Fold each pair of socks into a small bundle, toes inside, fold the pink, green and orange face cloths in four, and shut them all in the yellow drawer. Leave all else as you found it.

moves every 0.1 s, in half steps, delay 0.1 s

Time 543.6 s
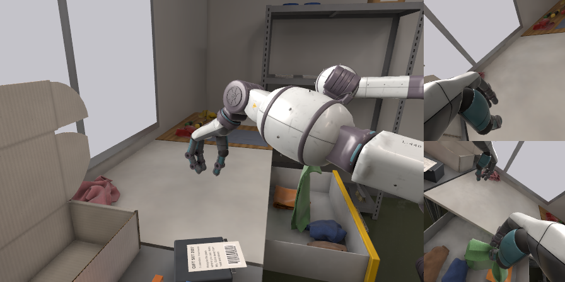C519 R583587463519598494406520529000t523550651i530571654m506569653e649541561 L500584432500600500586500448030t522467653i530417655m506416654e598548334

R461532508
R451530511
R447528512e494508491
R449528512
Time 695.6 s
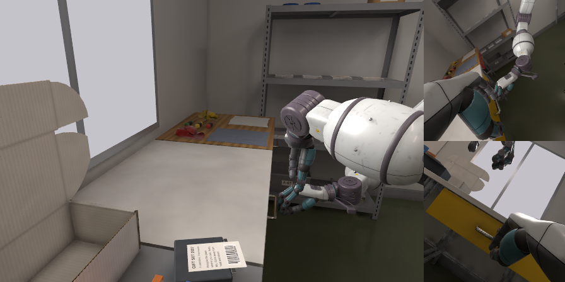C519 R574647473435576507425435508000t520551652i530566654m506565654e712590538 L567590427500600500479500402060t522482653i530401654m506402654e625544315

hold
hold
hold
R496500501
R494500502
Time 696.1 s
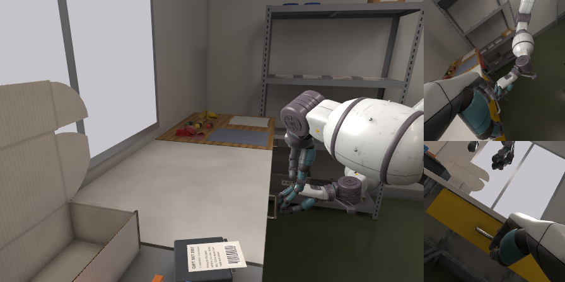C519 R574647473435576507425435508000t520551652i530566654m506565654e712589539 L567590427500600500479500402060t522482653i530401654m506402654e625544315

R492500502
R492502502
R492502502
hold
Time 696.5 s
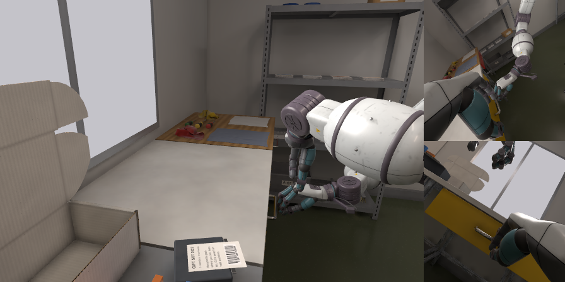C519 R573646473435575507425434508000t520551652i530566654m506562653e712589538 L567590427500600500479500402060t522482653i530401654m506402654e625544315

hold
R492504502500498500500
R490504503
R486504504
R485504504
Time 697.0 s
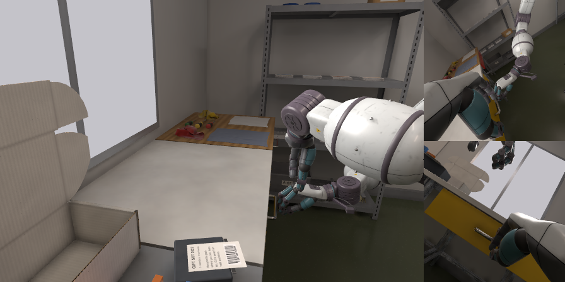C519 R572646473434575507426434507000t521550653i530566654m506560652e711589538 L567590427500600500479500402060t522482653i530401654m506402654e625544315

hold
hold
hold
R502506499
R516506498
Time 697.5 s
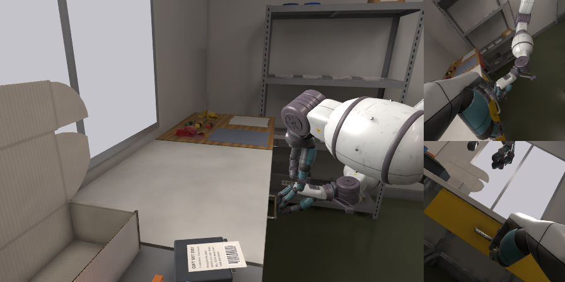C519 R572646473434575507426434508000t521550653i530565654m506560652e712590538 L567590427500600500479500402060t522482653i530401654m506402654e625544315

R531504494
R545500492e526498514
R551496490t501500500i501500500m500502500e529498515
R548494495t501498500i500502500m500503500e527496515
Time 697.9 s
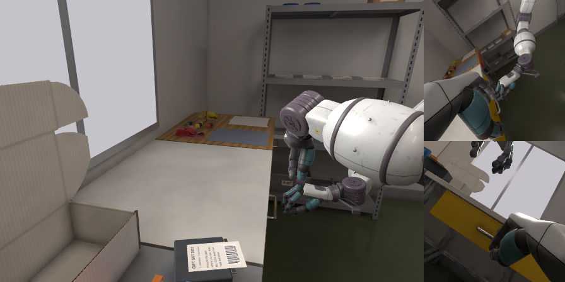C519 R580646472434575507425434507000t521551652i530566654m506566654e717589540 L567590427500600500479500402060t522482653i530401654m506402654e625544315

R544490501499500498500t501492500i500507500m500507500e528494519
R539484508499500496500t501496501i500503501m500503501e526488526
R540478516500498494500t500494501i500505501m500504501
R541472522500498494500i500503500m500503500
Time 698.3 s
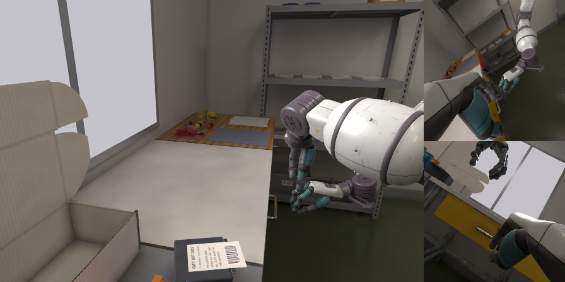C519 R589644473436577506424436507005t521545653i530571655m506571655e722587545 L567590427500600500479500402060t522482653i530401654m506402654e625544315

R539466531500498492500t500495500i500506499m500506500
R536464534500498492500t501500500i500501500m500501500
R532462535500496492500t500498500i500503500m500502500
R530464533498496492500i500501500m500501500e516458550
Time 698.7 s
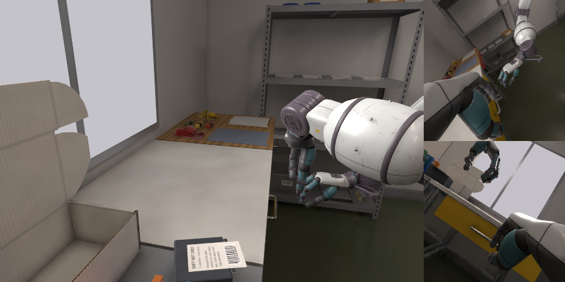C519 R596636479440580505420440506012t522542653i530575655m506574655e728581555 L567590427500600500479500402060t522482653i530401654m506402654e625544315

R527464532498498494500t500494500i500505500m500505500e513458546
R525466531500500494500t500499500i500501500m500501500
R524466529500498494500t500497500i500503500m500503500
R524466529500498494500t500499500i500501500m500501500
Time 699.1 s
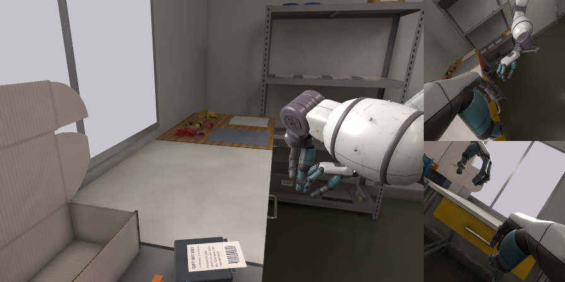C519 R602629485444583504418444505019t521538653i530578655m506578654e731573563 L567590427500600500479500402060t522482653i530401654m506402654e625544315

R523464531498498494500t500495500i500505500m500505500
R523464531498500494500t500499500i500501500m500501500
R521464532500500494500t500496500i500503500m500504500
R521464532500500494500t500499500i500501500m500501500
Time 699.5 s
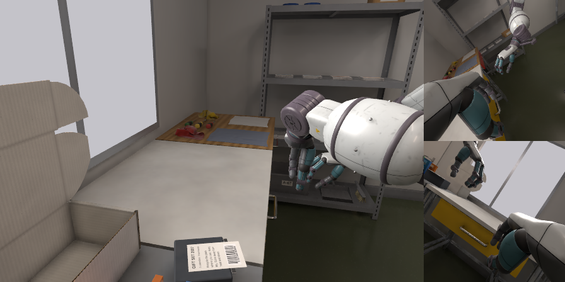C519 R607622491447585503415447505025t521535653i530581655m506581654e734565570 L567590428500600500479500402060t522482653i530401654m506402654e625544315

R519460532500498494500t500495500i500504500m500504500e510448537
R517460533500498494500t500499500i500501500m500501500e510446537
R513460534t500496500i500504500m500504500e509446535
R513462534498500494500t500499500i500501500m500501500e512452530
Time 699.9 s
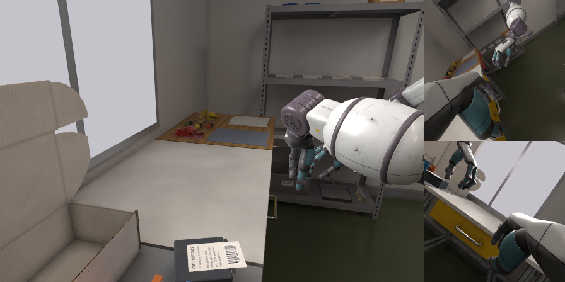C519 R610614498450587503413450504032t521532653i530584655m506584654e737555577 L567590427500600500479500402060t522482653i530401654m506402654e625544315

R510466528t500496500i500504500m500504500e511458524
R507476519499500496500t500493500i500506500m500506500
R505488509t501490500i500509500m500509500
Rt501489500i500511500m500511500
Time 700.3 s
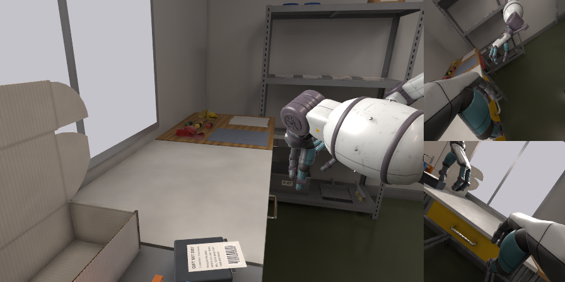C519 R612609502452588502412452505046t521525653i530591655m506591655e738548581 L567590427500600500479500402060t522482653i530401654m506402654e625544315

Rt500491500i500509500m500509500
hold
hold
Rt500499500
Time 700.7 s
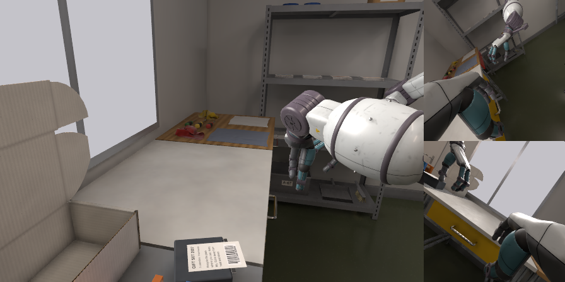C519 R612609502452588502412452505063t521516653i530600655m506600655e738548581 L567590427500600500479500402060t522482653i530401654m506402654e625544315

hold
hold
hold
hold
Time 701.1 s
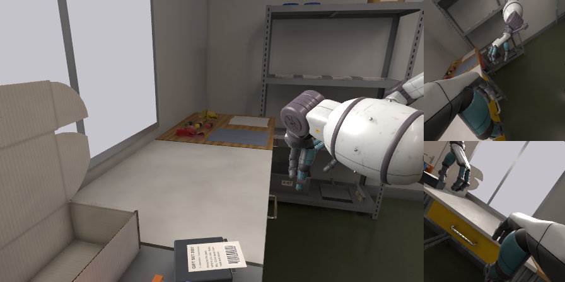C519 R612609502452588502412452505064t521516653i530600655m506600655e738548581 L567590427500600500479500402060t522482653i530401654m506402654e625544315

hold
hold
hold
hold
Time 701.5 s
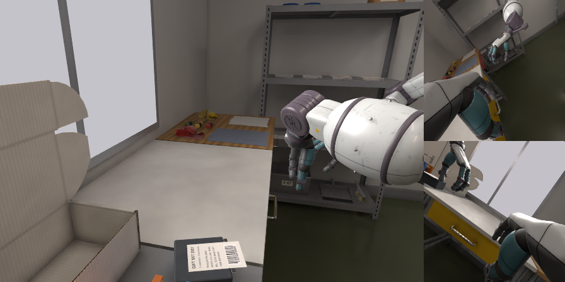C519 R612609502452588502412452505064t521516653i530600655m506600655e738548581 L567590427500600500479500402060t522482653i530401654m506402654e625544315

done
